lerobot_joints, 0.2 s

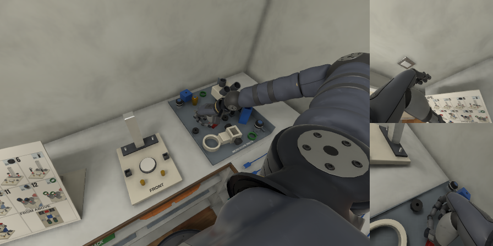R joints 81 85 -122 103 65 -15 17, 436 -439 27, 0 0 -100, 96 28 0, 3, tips 18 33 107, 18 58 109, 6 44 65, -10 42 58, -22 41 52. L joints 103 47 -70 104 75 -96 54, 550 200 443, 0 0 -100, -100 0 0, 96, tips 15 12 123, 21 -106 124, 4 -106 125, -13 -107 122, -28 -104 102. Torso joints 738. Base. Head -40 50. Camera 109 -50 644, 49 -41 -77, -64 -76 0
{"right_j1.pos": 81.1, "right_j2.pos": 85.4, "right_j3.pos": -121.7, "right_j4.pos": 102.8, "right_j5.pos": 65.0, "right_j6.pos": -14.6, "right_j7.pos": 17.5, "right_grip.pos": 3, "right_thumb_x.pos": 17.9, "right_thumb_y.pos": 33.2, "right_thumb_z.pos": 106.6, "right_index_x.pos": 18.2, "right_index_y.pos": 58.0, "right_index_z.pos": 108.7, "right_middle_x.pos": 6.0, "right_middle_y.pos": 44.3, "right_middle_z.pos": 64.9, "right_ring_x.pos": -10.3, "right_ring_y.pos": 41.9, "right_ring_z.pos": 57.5, "right_little_x.pos": -21.7, "right_little_y.pos": 41.1, "right_little_z.pos": 52.2, "left_j1.pos": 102.9, "left_j2.pos": 46.7, "left_j3.pos": -69.9, "left_j4.pos": 104.0, "left_j5.pos": 74.6, "left_j6.pos": -95.8, "left_j7.pos": 53.6, "left_grip.pos": 100, "left_thumb_x.pos": 15.1, "left_thumb_y.pos": 12.0, "left_thumb_z.pos": 123.1, "left_index_x.pos": 21.1, "left_index_y.pos": -105.7, "left_index_z.pos": 124.2, "left_middle_x.pos": 4.0, "left_middle_y.pos": -106.2, "left_middle_z.pos": 125.3, "left_ring_x.pos": -12.5, "left_ring_y.pos": -106.9, "left_ring_z.pos": 121.6, "left_little_x.pos": -28.1, "left_little_y.pos": -104.4, "left_little_z.pos": 102.2, "t1.pos": 737.7, "forward.pos": 0.0, "left.pos": 0.0, "turn_left.pos": 0.0, "pan.pos": -40.1, "tilt.pos": 50.4}

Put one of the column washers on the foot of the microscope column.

{"right_j1.pos": 82.2, "right_j2.pos": 86.7, "right_j3.pos": -120.9, "right_j4.pos": 104.1, "right_j5.pos": 67.1, "right_j6.pos": -16.4, "right_j7.pos": 15.1, "right_grip.pos": 1, "right_thumb_x.pos": 18.3, "right_thumb_y.pos": 36.1, "right_thumb_z.pos": 104.5, "right_index_x.pos": 19.5, "right_index_y.pos": 53.6, "right_index_z.pos": 106.7, "right_middle_x.pos": 6.0, "right_middle_y.pos": 44.4, "right_middle_z.pos": 65.4, "right_ring_x.pos": -10.6, "right_ring_y.pos": 42.1, "right_ring_z.pos": 57.3, "right_little_x.pos": -21.4, "right_little_y.pos": 41.3, "right_little_z.pos": 52.0, "left_j1.pos": 102.9, "left_j2.pos": 46.7, "left_j3.pos": -69.9, "left_j4.pos": 104.0, "left_j5.pos": 74.6, "left_j6.pos": -95.8, "left_j7.pos": 53.6, "left_grip.pos": 100, "left_thumb_x.pos": 15.1, "left_thumb_y.pos": 12.0, "left_thumb_z.pos": 123.1, "left_index_x.pos": 21.1, "left_index_y.pos": -105.7, "left_index_z.pos": 124.2, "left_middle_x.pos": 4.0, "left_middle_y.pos": -106.2, "left_middle_z.pos": 125.3, "left_ring_x.pos": -12.5, "left_ring_y.pos": -106.9, "left_ring_z.pos": 121.6, "left_little_x.pos": -28.1, "left_little_y.pos": -104.4, "left_little_z.pos": 102.2, "t1.pos": 737.7, "forward.pos": 0.1, "left.pos": 0.0, "turn_left.pos": 0.0, "pan.pos": -40.1, "tilt.pos": 50.2}
